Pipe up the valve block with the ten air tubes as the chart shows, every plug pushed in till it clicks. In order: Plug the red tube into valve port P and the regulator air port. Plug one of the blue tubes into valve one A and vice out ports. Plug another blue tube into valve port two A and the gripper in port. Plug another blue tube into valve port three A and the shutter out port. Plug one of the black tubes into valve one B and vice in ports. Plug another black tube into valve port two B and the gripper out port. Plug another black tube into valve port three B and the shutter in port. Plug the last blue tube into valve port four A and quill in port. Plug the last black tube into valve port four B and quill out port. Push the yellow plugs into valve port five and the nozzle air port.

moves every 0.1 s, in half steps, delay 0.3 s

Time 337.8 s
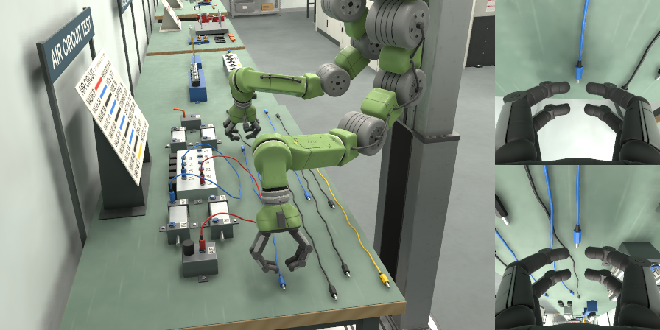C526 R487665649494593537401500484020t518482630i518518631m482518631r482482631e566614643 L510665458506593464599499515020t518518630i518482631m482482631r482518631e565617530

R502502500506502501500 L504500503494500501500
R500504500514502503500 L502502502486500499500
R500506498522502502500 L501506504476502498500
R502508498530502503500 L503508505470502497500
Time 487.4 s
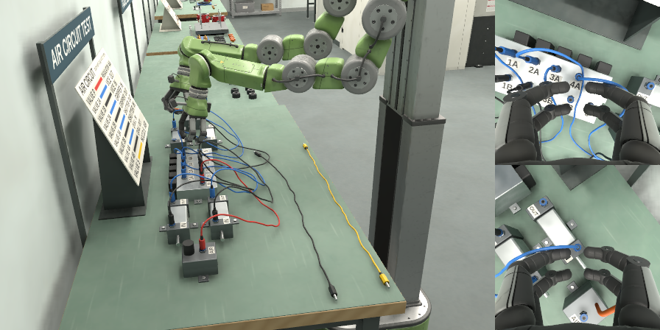C526 R426652681476590463412496548016t518484631i518516631m482517631r482483631e518597690 L446649612476596487460502592020t519518631i518482631m482483630r482518631e535594598

R544454473516482499500 L568502382492534486500e541528453
R553470465519480497500e524506472 L568506382492532486500e541522457
R558486462519480497500e532518471 L566506384492532486500e538516458
R561498458519480497500e538518470 L566508384493534484500e536516462
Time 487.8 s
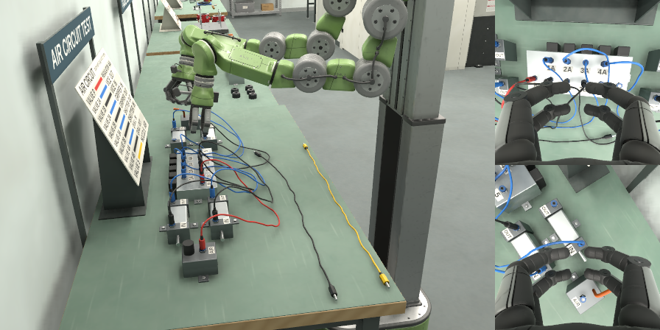C526 R429644681477591466410494543019t518483631i518517631m482517631r482483631e520594689 L454639598481598488483508598019t519518630i518482631m482482631r482518631e542594589

R561502458519480497500e540514471 L566506384491534484500e533516465
R561506458517482497500e540516473 L564508384490532486500e530516469
R563508457517482497500e541516475 L564508384492532486500e528516471
R563508459517482497500e521506486 L566506384492534486500e524518470
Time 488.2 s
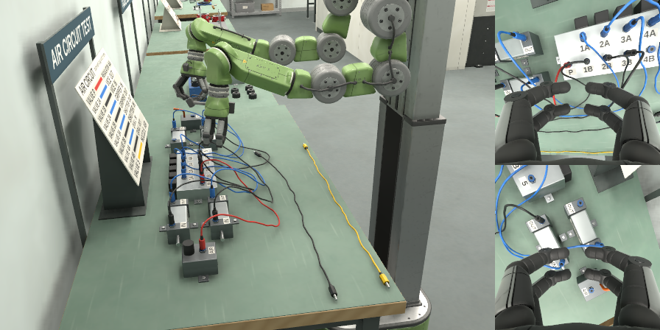C526 R441638674482595476405489528020t518482631i518518631m482518631r482482631e529597682 L469640573487598488509514599019t519517630i518483631m482482631r482518631e553599580

R563506459517480497500 L566506384492534486500
R563506459519480497500 L566506386490534486500
R563508459519482497500 L564504386490534488500
R561508458517482497500 L563508390492532488500
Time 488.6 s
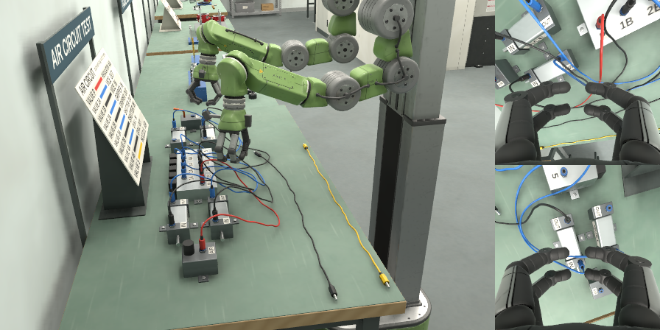C526 R455640665486598488402487512020t518482631i518518631m482518631r482482631e538601677 L484642545494599484538517591019t519517630i518483631m482482631r482518631e560603574

R561508458517482497500 L560512393492530488500
R561510458517482497500 L552516406492528488500
R558514462517482497500 L546518415492526488500
R551518467514484499500 L545520419492524490500
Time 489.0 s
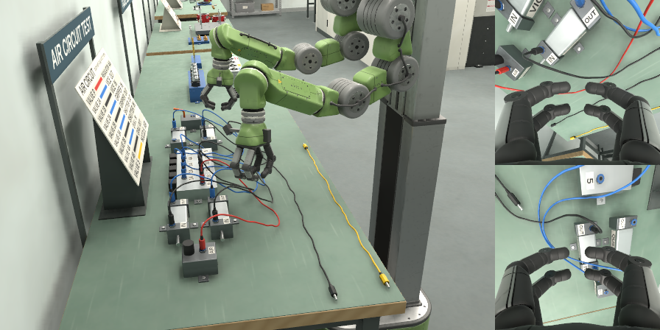C526 R468641656487599500401487496020t518482631i518518631m482518631r482482631e548603673 L498643520498598481560517578019t519517630i518483631m482482631r482518631e564606568

R544520471514484499500 L545524421494524491500
R539524475513486498500 L545524423494526491500
R537528476513486498500 L543524422493526493500
R535532478513486498500 L543526422493524493500
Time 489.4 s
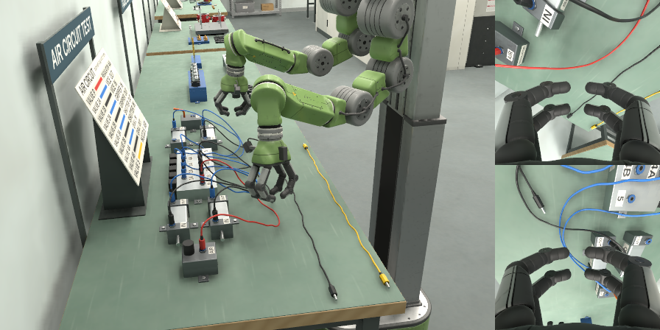C526 R480644648487599510402489482020t518482631i518518631m482518631r482482631e557605671 L509647501501597476576514564019t519517630i518483631m482482631r482518631e565610562

R535534478513486498500 L545526421492524490500
R532536480513488498500 L545526421492526490500
R532536480513488498500 L543524422493526493500
R532536480513488498500 L545524423493524493500
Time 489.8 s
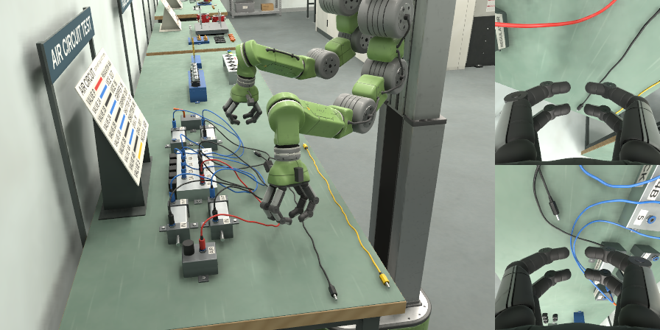C526 R488650643486597519405492470020t518482631i518518631m482518631r482482631e561607670 L518653484503596473587511548019t519517630i518483631m482482631r482518631e566613556

R530536481510488500500 L545524423492524490500
R528534483510488500500 L543526422492526490500
R525530484508488499500 L542524426493524493500
R518520489506492499500 L535518441493520495500
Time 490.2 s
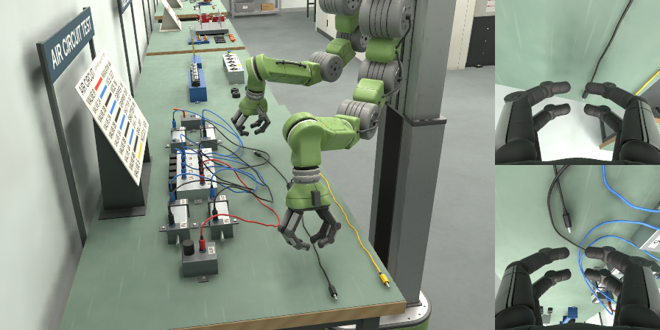C526 R495658638485595527408496461020t518482631i518518631m482518631r482482631e564610669 L527659466503595469595506530019t519517630i518483631m482482631r482518631e567615549

R513512496504496499500 L524512458495514495500
R506504499 L512506478496508497500
L505500495
hold
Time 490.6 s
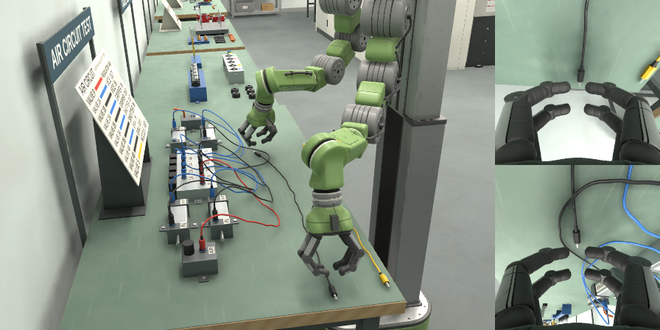C526 R500664635483593532411500453020t518482631i518518631m482518631r482482631e566612669 L536664451504593465599501513019t519517630i518483631m482482631r482518631e569615542

hold
hold
hold
hold
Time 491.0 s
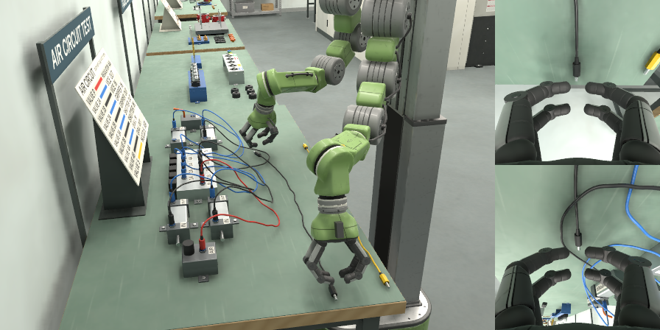C526 R501665634483593533412500453020t518482631i518518631m482518631r482482631e566612668 L537665448503593463600500510019t519517630i518483631m482482631r482518631e569615540

hold
R501500504 L499496504
hold
L501498504
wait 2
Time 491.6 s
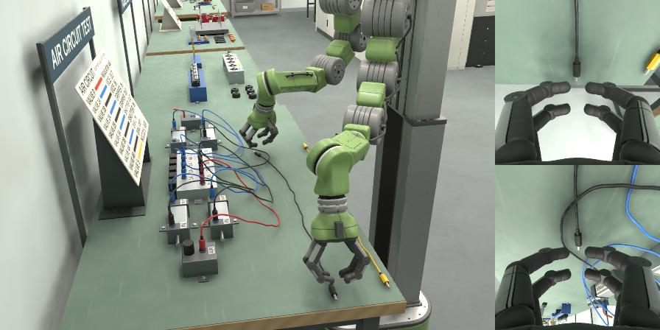C526 R500665634483593533412500453020t518482631i518518631m482518631r482482631e566612668 L537665448503593463600500510019t519517630i518483631m482482631r482518631e569615540

hold
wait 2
R502502502506500503500 L502500502494500499500
R502504502513500506500 L501502504486500499500
R500506502520498512500 L501504506476500498500
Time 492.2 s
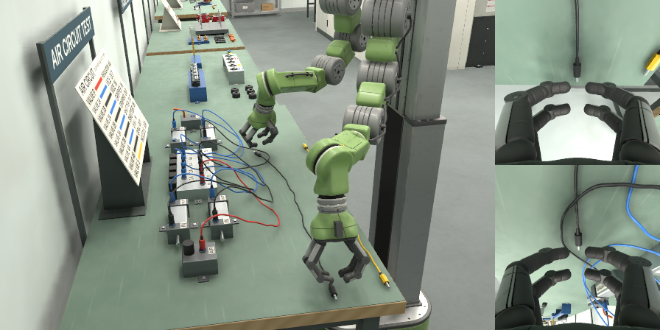C526 R500665634483593533412500453020t518482631i518518631m482518631r482482631e566612669 L537665448503593463600500510019t519517630i518483631m482482631r482518631e569615540

R500508502526498515500e495520481 L501506508468500496500e505516525
R500508500529498518500 L501508508466500496500
R500508498529498518500 L501508508464500497500
R502510500530498516500 L501508508464500497500
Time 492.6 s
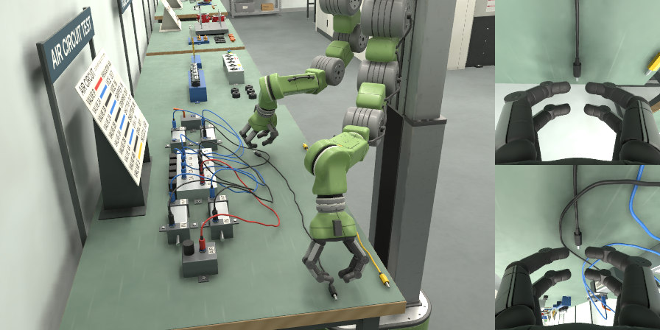C526 R500666635478589541412500453020t518482631i518518631m482518631r482482631e565613667 L537666448504589454600500510019t519517630i518483631m482482631r482518631e570618545

R502510500530498516500 L501508508464500497500
R500512498529498518500 L501510508466500498500
R500516498526498515500 L501516508468500498500
R502518500517500509500 L501520506478500498500
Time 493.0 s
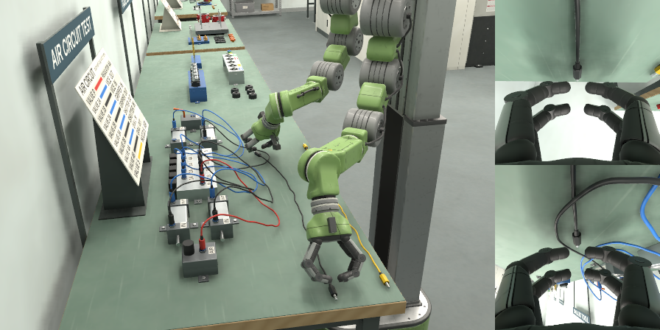C526 R500667635467574559413500452020t518482631i518518631m482518631r482482631e564616661 L537667449507575434599499510019t519517630i518483631m482482631r482518631e573623556

R502518502507500505500t500504500i500497500m500497500r500503500 L499518506490500500500t500497500i500503500m500503500r500497500
R502516502t500506500i500495500m500494500r500505500 L501514504t500495500i500505500m500505500r500495500
R502512502i500495500r500505500 L502510502498500500500i500505500m500505500r500495500
Rt500504500i500495500m500494500r500505500 Lt500497500i500506500m500505500r500495500
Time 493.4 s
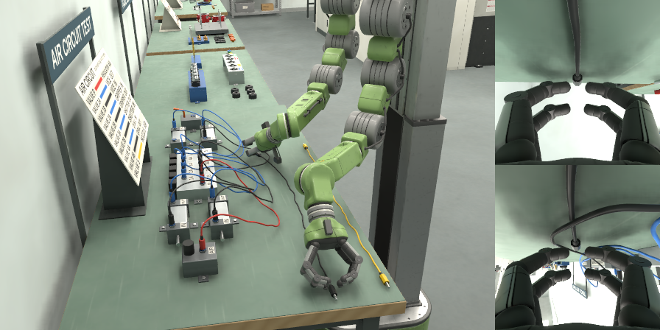C526 R499670635460559570413500451020t518482631i518518631m482518631r482482631e562617655 L537670449508560420599500510019t519517630i518483631m482482631r482518631e576628563

Rt500501500i500495500m500494500r500505500 Lt500502500i500501500m500505500r500495500
Rt500498500i500500499m500494500r500505500 Lm500505500r500495500
Rt500498499i500500499m500494499r500505500 Li500500499m500505500r500495500
Rm500494500r500505500 Lm500505500r500495500
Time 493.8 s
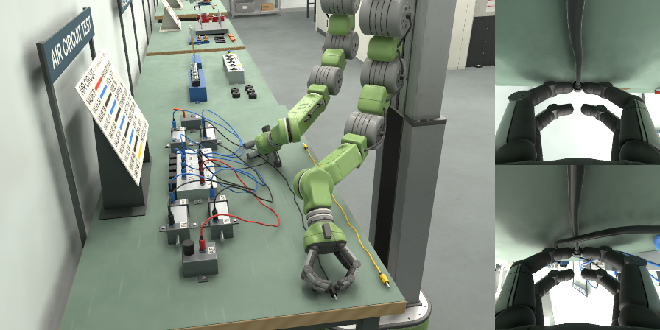C526 R499673635459557571413500451011t518487631i518514631m482512631r482488631e562618655 L537673450508557418599500510010t519513631i518487631m482488631r482513631e576628563

Rm500494500r500505500 Lt500496499i500506497m500505497r500495497
Rm500494499r500506499 Lt500489494i500517490m500514489r500486489
Rr500507498 Lt500483489i500525482m500522481r500478480
Rt500505499i500495498m500492495r500508495 Lt500482488i500525481m500523480r500476480
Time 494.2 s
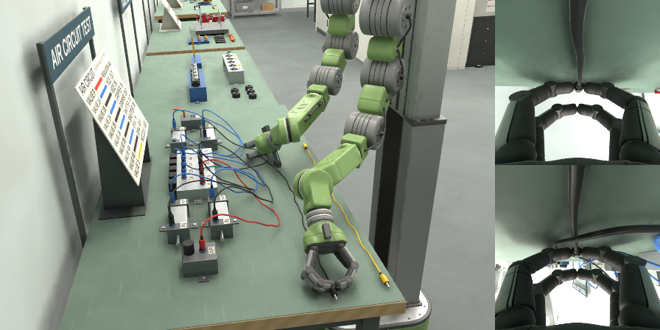C526 R499673635459557571413500451011t518485630i518513630m482506631r482492631e562618655 L537673449509557419599500510012t519515630i518487631m482493631r482507631e576628563

Rt500512494i500484491m500481486r500518487 Lt500483490i500524483m500521484r500478484
R502494500t500518489i500476483m500473476r500526477 L501492504t499482489i500526481m500523482r500476482
R502486498t500519487i500474481m500471473r500529475 L501486504i500527480r500476481
R502480500t500517489i500476483m500473477r500527478 L502478502t499484489i500526481m500522483r500478483
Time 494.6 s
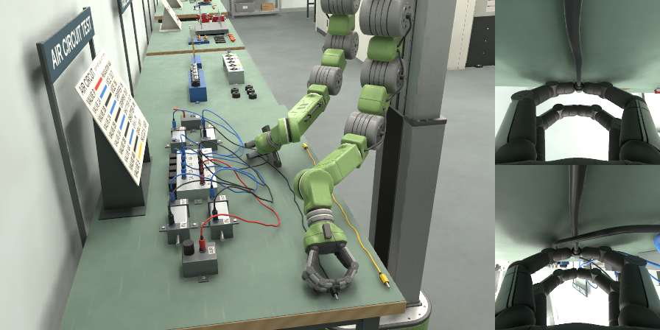C526 R499673635459557571413500451011t518486630i518513630m482505633r482493633e562618655 L537673449509557419599500510008t519513629i518489630m482495628r482505628e576628563

R504482501t501513492i500480487m500477483r500522484 L502478502t500487492i500521486m500517488r500483488
R504486501t501509494i500485491m500483488r500517489 L501482504t501491495i500516491m500512493r500488493
R502490502t501508495i500487492m500484489r500516490 L501490504t501492496i500514492m500511494r500489494
L502494502
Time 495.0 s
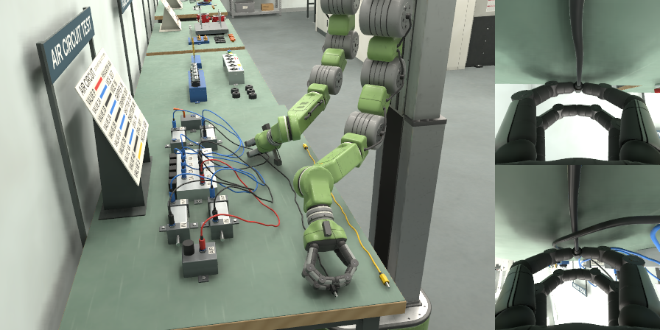C526 R499671634459557571413500451008t518488630i518512630m482504631r482494631e562617655 L537671450509558419599499510007t518512630i518489630m482495629r482505629e576628564

Lt500492495r500489493
hold
hold
R504490499 L501486508
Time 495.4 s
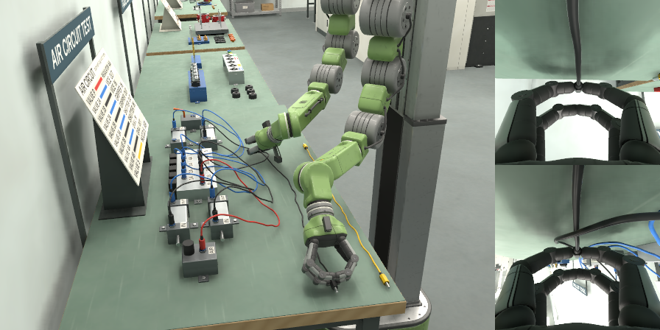C526 R499668634459557571413500451008t519488630i518512630m482504632r482494631e563617655 L537669450509558419599500510008t518513630i518489631m482495629r482505629e576628564

R509482498 L497474518501498504500
R527474499493506503500 L481464545506490511500
R544470502485512505500 L468460575513482519500
R550466507478518508500t499509495i500485492m500482488r500517489e520456526 L454452597516476523500t500491494i500515490m500512492r500488491e496496509
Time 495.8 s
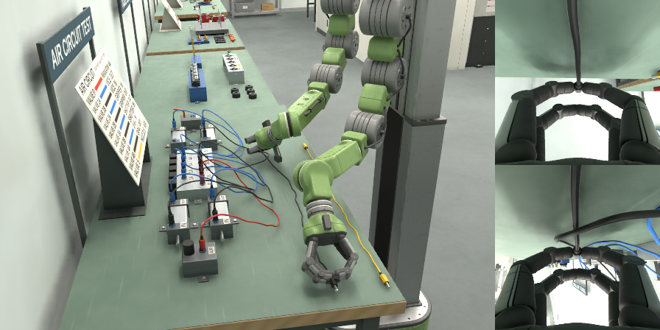C526 R500667634459557571413500451007t519488630i518512630m482504632r482494631e563616655 L536667451509558419599500510008t518513630i518489631m482495629r482505630e576628564

R543466512473524511500t499511493i500483489m500480485r500520486 L448450606519474528500t500489493i500518488m500515490r500485489
R512466512469528513500t500513492i500480487m500477483r500522484 L445450610521474528500t500487492i500521486m500517488r500483487
R479468514469528513500t500515490i500478485m500475480r500524481 L447452612521472528500t500486491i500523484m500520486r500481485
R456466516470528511500m500476481r500524482 L445452612521472528500t500484489i500525481m500522483r500478483
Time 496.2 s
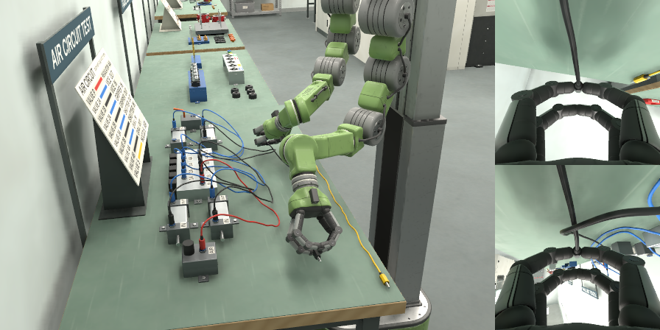C526 R507662634462563568410492458007t519488630i518512630m482504632r482494631e566611659 L530659465510565424597511522008t518512630i518489631m482495629r482505629e576627568

R444466516469528513500t500511493i500482489m500480485r500520486 L445452612521472528500t500482487i500527478m500524480r500476480
R440466517469526513500t501508495i500486492m500484489r500516490 L445452612521472528500m500524481
R442466518469524513500t501510494i500484491m500481487r500518488 L447456612521474528500
R442466516469526515500i500485491m500482487 L446464614521474528500
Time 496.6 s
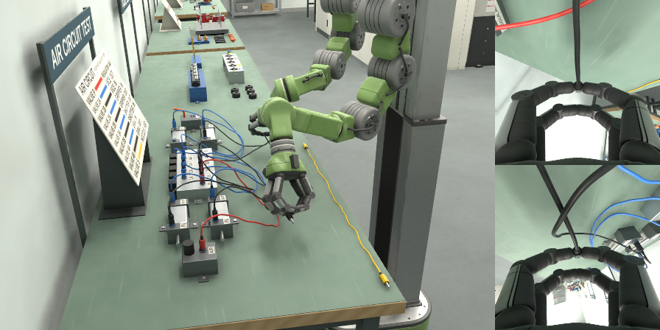C526 R503654636470576558405475484007t518488630i518512630m482504631r482494631e566606664 L516648492508578437585528545007t519512630i518489630m482495629r482505629e573624571

R443466514469526515500i500484491m500481487 L444472616522472526500
R441468513469524515500t500512492i500481488m500479484r500521485 L442482617522472526500
R441468513469524513500t499514491i500479486m500476482r500523483 L442488617521474528500
R441468513469526513500t499516490i500476484m500474479r500525480 L444492618521474528500
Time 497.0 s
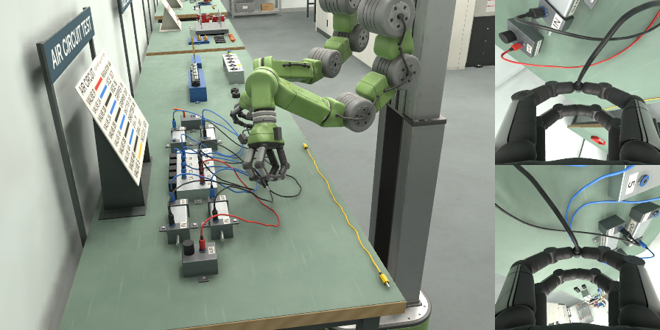C526 R491648639473584546406466507007t519488630i518512630m482504632r482494631e562605665 L505641513502586448570536562007t519512630i518489630m482495629r482505629e569618573

R441466511469526515500t500517488i500474481m500472476r500527477 L443494620521474528500
R441472511469526515500t501518487i500473480m500471475r500528476 L441494619520476526500
R441478511469524515500i500473479 L441492619519476528500
R439486513469526515500 L439492619521474528500
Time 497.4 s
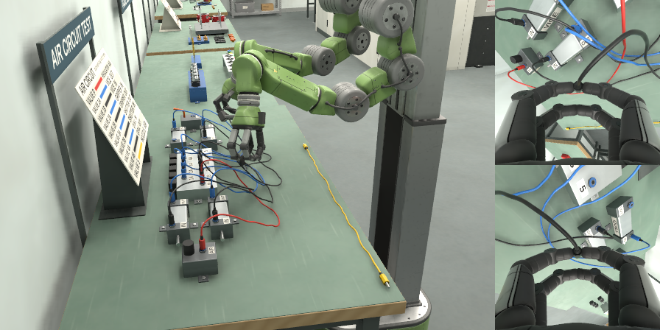C526 R478642641472591531413462533007t518489630i518512630m482504631r482494631e556603665 L492638538493591460548538579007t519512630i518489630m482495629r482505629e566611577

R439494511469526515500 L439494619521474528500
R437504509469526513500 L439494619521476528500
R437514509469526515500 L442492617519476528500
R435522510469526515500 L440492617519476528500
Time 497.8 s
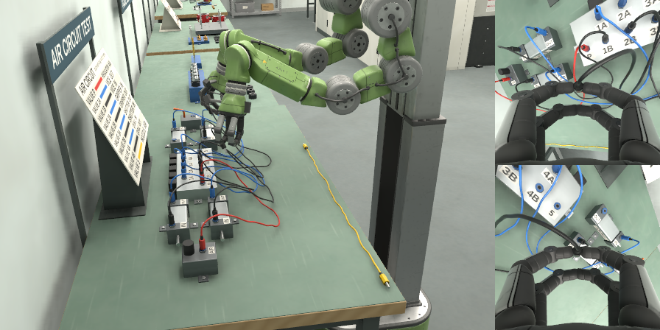C526 R462637643467594514428466561007t520489630i518512630m482503631r482494631e550601666 L477637567479593471521533592007t519512630i518489630m482495629r482505629e562607582

R435528510469524515500 L440494617521476528500
R435530508469524515500 L443500611521476530500
R436530506469526515500 L451514599519476530500
R436528506469526515500 L467542571517476528500
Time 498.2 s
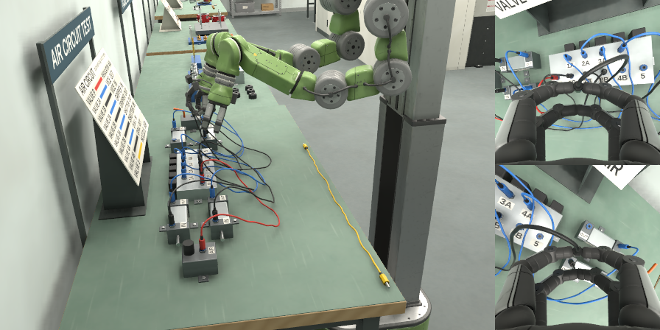C526 R447641644460592499445477580007t520489630i518512630m482503631r482494631e544602668 L463635592465591478498523597007t519512630i518489630m482495629r482505629e556605588

R438526507471524515500 L480566541518478526500
R453522503477518512500 L492568519514484521500
R471514501484512509500 L499552506510490514500
R488506498e498512502 L502528500504496509500
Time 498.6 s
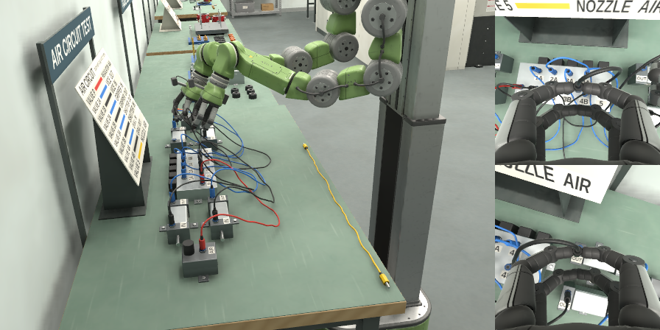C526 R432647646451586487463493593007t520489630i518512630m482503631r482494631e538604670 L453641610452586482477508597007t519512630i518489630m482495629r482505629e552606595

R498502498497502504500t498517488i500474481m500473477r500527478e500508500 L502510498t500484489i500526481m500522483r500478483
Rt498513492i500479487m500477483r500523484e500504500 Lt500488492i500521486m500517488r500483488
Rt499510494i500484491m500482488r500518489 Lt500491495i500516490m500512492r500488492
Rt501509495i500486492m500484489r500516490 Lt500492495i500514491m500511493r500489493
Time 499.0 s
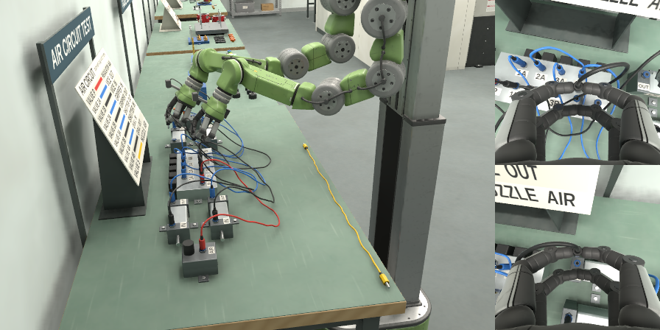C526 R426650646446582483470500595007t520489630i518512630m482503631r482494631e536606671 L452651612446582483471500596007t519512630i518489630m482495629r482505629e556612594

Rm500483489
hold
hold
hold
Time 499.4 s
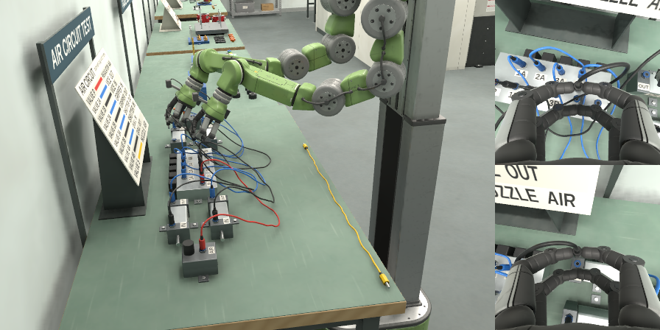C526 R426649646445582483471500596007t518489631i518512631m482504632r482494631e536607671 L451651612445582483471500596008t519512630i518489631m482495629r482505629e557613594

hold
R504498499 L504498499
hold
L502500498
R502498498
hold
